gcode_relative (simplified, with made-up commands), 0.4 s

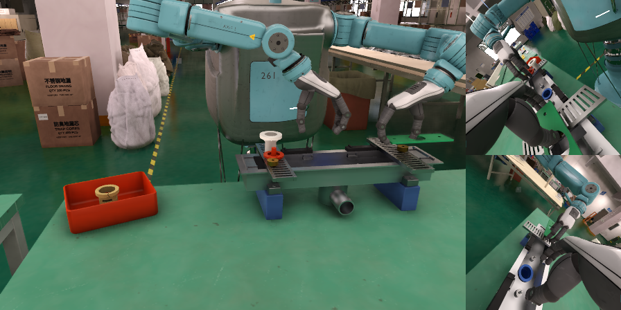R 461 -39 189, -1 1 -100, 31 95 0, 62, tips 15 8 124, 22 85 126, 4 85 125. L 509 146 160, 0 -2 -100, 18 98 -2, 52, tips 15 -13 124, 21 -79 125, 4 -80 125. Base. Camera 1185 -457 438, -90 26 -36, 28 96 -1

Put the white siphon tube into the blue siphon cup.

T1 G91 G1 X-37.7 Y-75.3 Z0.7 A0.2 B-0.3 C-0.1 S62.9
T2 G91 G1 X0.0 Y0.0 Z0.0 A0.0 B0.0 C0.0 S36.9
